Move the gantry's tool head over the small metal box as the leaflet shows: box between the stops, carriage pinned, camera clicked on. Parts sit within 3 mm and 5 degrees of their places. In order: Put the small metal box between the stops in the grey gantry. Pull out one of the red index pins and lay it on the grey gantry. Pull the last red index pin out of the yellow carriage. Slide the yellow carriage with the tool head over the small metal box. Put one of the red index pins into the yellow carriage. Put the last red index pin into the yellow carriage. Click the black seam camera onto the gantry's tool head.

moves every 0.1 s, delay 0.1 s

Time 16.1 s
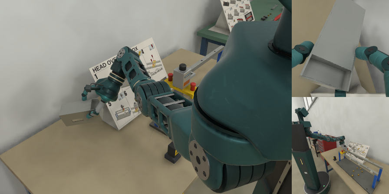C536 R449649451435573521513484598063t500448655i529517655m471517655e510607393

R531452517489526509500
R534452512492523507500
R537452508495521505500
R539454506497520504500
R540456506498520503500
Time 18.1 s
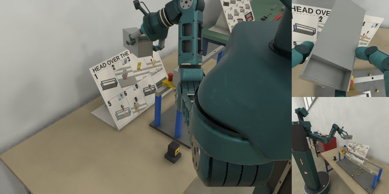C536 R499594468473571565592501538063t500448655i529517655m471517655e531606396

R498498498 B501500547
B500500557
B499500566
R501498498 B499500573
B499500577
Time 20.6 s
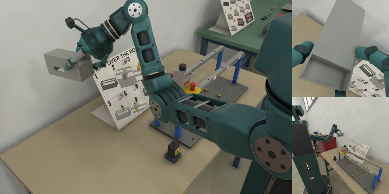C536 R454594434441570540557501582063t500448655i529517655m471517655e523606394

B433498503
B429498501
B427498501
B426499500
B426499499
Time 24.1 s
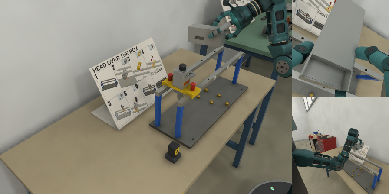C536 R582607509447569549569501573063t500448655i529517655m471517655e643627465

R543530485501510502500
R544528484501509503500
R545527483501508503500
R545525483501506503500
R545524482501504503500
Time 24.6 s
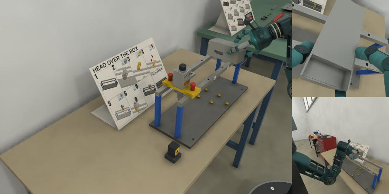C536 R605623501454567558580503560063t500448655i529517655m471517655e660646450

R543525481501502503500
R540529481500501503500
R531535483500499502500
R520540487500497500500
R506546492499495497500
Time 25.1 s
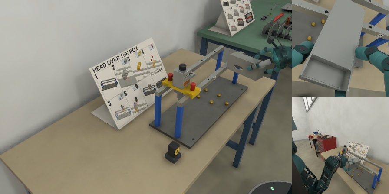C536 R624639492452565559581506559063t500448655i529517655m471517655e675657428

R495549498499494496500
R486548504499493496500
R480544509499491497500
R475540513500491498500
R473533516500491499500
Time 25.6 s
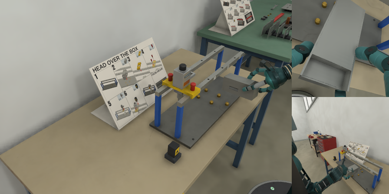C536 R618665493450569551572502569063t500448655i529517655m471517655e675659421

R477523513500493500500
R485512509500495500500
R493505503
R498500501t500514497m518490495
Rt500514497m520489495
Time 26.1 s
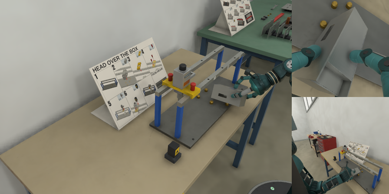C536 R610674498446570547566501575053t500459654i520512653m465520656e672658426

Rt500516496m520489494
Rt500517496m521490494
R500498499502500500500m522490494
R500496498505499500500t500517496m522490494
R499495496509498499500
R499494495513497498500
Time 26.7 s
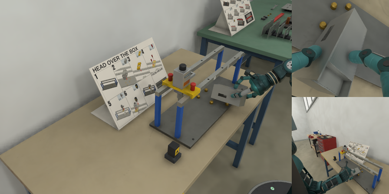C536 R610673498446568550565497576053t500460654i520512653m465520656e673658424

R497495494516496496500
R496497495516495494500
R496498496516495493500
R496498497515496493500
R497498497512497494500
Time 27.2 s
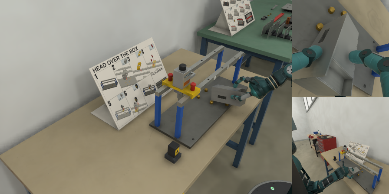C536 R608672496448557563558469576052t500461654i520512653m465520656e674659417

R498499498508498496500
R500499499
hold
hold
R499499501500500499500
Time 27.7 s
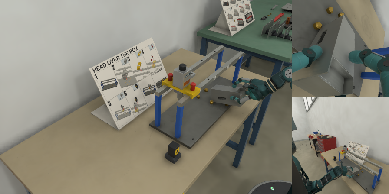C536 R607671495449554567554459574052t500460654i520512653m465520656e674659416

R498499501501500499500
R495500503502499499500
R493500504503499499500
R492501506503499500500
R492502506503499500500
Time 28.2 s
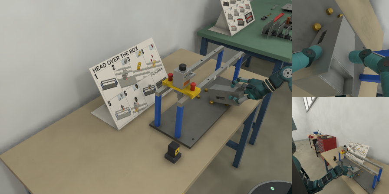C536 R605671497449553568552455573052t500461654i520512653m465520656e673659418

R491502507503499501500
R490503507503500502500
R490504508503500503500
R491503507503500503500
R494501505503500502500
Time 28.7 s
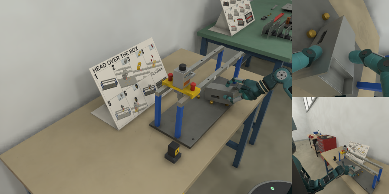C536 R600673501447548570552453571052t500461654i520512653m465520656e671659419

R497501503
R499500501
hold
R500499500
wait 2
R499500501501500501500
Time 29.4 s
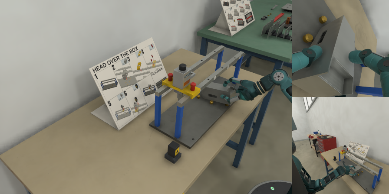C536 R598674502447546571553452570052t500461654i520512653m465520656e671659420

R497500503501499502500
R494501504501499502500
R493500506501499502500
R492501507502500502500
R491501507502500502500
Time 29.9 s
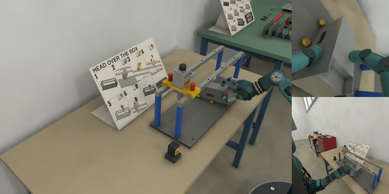C536 R595674505445542572554452569052t500461654i520512653m465520656e670658421

R492502506501500502500
R493501505501500502500
R495501504
R497501502501500502500
R500502501502500503500
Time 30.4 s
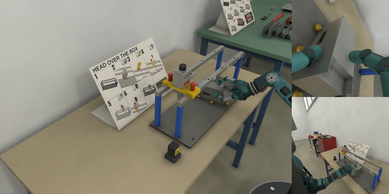C536 R592675507444540573555452568052t500461654i520512653m465520656e669658423

R502504499503500503500
R502506498503499504500
R502506498503499504500
R502506498503500504500
R502505498503500505500
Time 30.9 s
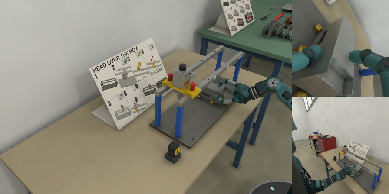C536 R593678507441532574557452566052t500461654i520512653m465520656e671659419

R502505499503500504500
R502504499
R501501500501500501500
hold
hold
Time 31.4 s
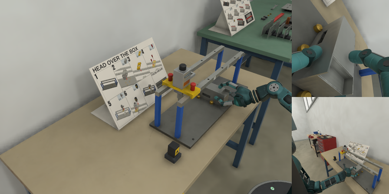C536 R593680506440527575559452565052t500461654i520512653m465520656e672659418

Rt500507499i509505500m507496496
R500500500t500502499i514508500m503498495
Rt500496498i517510500m498501494
Rt500489498i517510500m493504495
R501500499t500483498i516509500m487507497
Rt500484499i514508499m485509499
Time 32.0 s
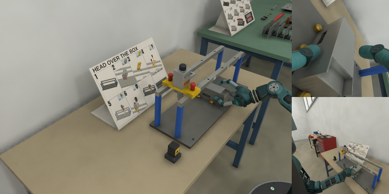C536 R593680506440528575559452565076t500453652i539523653m460523650e672659418

Rt500492500m491505501
Rt500498501m497502502
R502499499
R504497496
R509494492
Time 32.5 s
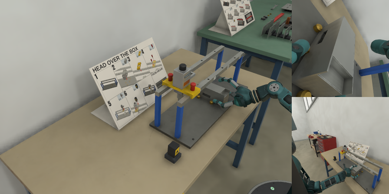C536 R594679506440528575559452565101t500441652i551529652m449529652e673659417

R514491489
R519487485
R522484482
R525482479
R526481479
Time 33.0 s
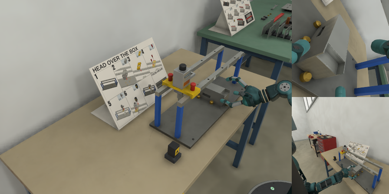C536 R603673498440528575559452565100t500441652i551529652m449529652e679660407

R521485483
R513490489
R505496495
R501499499
hold
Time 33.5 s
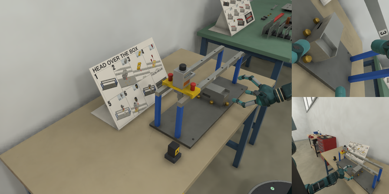C536 R611667491440528575559452565100t500441652i551529652m449529652e681660401

hold
R500499500
R500497500
R500493500e500493499
R500487500e500486499
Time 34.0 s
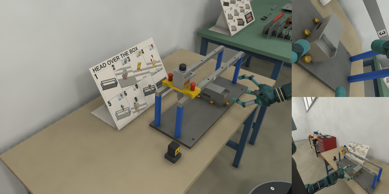C536 R611666491440528575559452565100t500441652i551529652m449529652e681659401

R500482500e501480499
R500479500e500479500
R500474500e500478501
R500473500e500478501
R500474500e500478501
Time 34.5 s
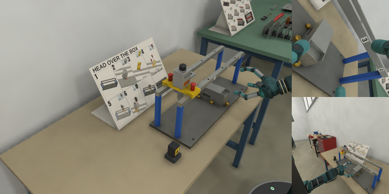C536 R611654491440527575559452565100t500442652i551529652m449529652e681648402

R500478500e500479500
R500480500e500479499
R500480500e500479499
R500478500e500479500
R500479500e500479500
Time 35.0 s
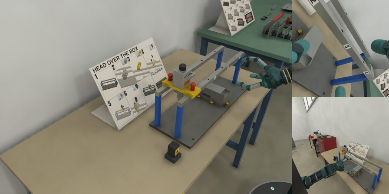C536 R611642491440528575559452565100t500441652i551529652m449529652e681637402

R500479500e500479499
R500480500e500479499
R500479500e500479499
R500479500e500479499
R500479500e500479500
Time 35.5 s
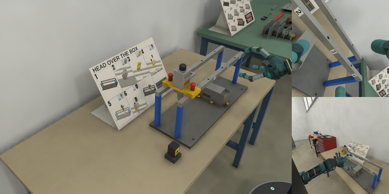C536 R611631491440528575559452565100t500441652i551529652m449529652e681625402

R500479500e500479499
R500478500e500479500
R500480500e500479499
R500480500e500479499
R500479500e500479499
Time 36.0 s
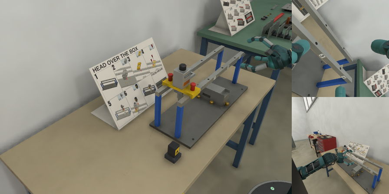C536 R611620491440528575559452565100t500441652i551529652m449529652e681614402

R500479500e500479499
R500483500e501479498
R500488500e501481498
R500493500e501489498
hold
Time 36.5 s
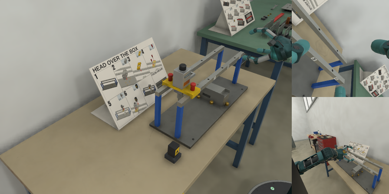C536 R611612492440528575559452565100t500442652i551529652m449529652e681604401

hold
B500500499
B505500493
B515500483
B527499469
B538499457
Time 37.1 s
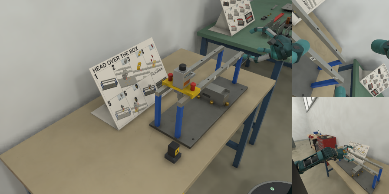C536 R611612492442528577561453563100t500441652i551529652m449529652e676605399

B548498446
R497500499 B556497437
R499500500500501500500 B562496429
B566496426
B568495425
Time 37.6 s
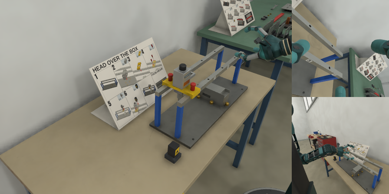C536 R604612495461527588574452547100t500441652i551529652m449529652e646605389

B567495424
R499501501 B564496428
B559496435
B553497441
B544498451
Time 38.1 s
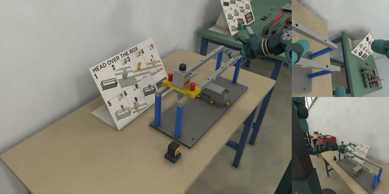C536 R597612501486527595584452526100t500442652i551529652m449529652e611605387

R502499501 B534498463
B522499475
B511499489
R502500499500499500500
hold
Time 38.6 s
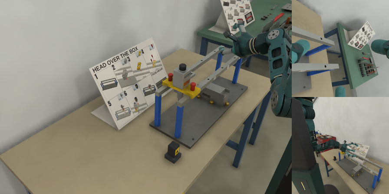C536 R594612503496528596586452518100t500441652i551529652m449529652e600605388

hold
R500500500
hold
hold
hold
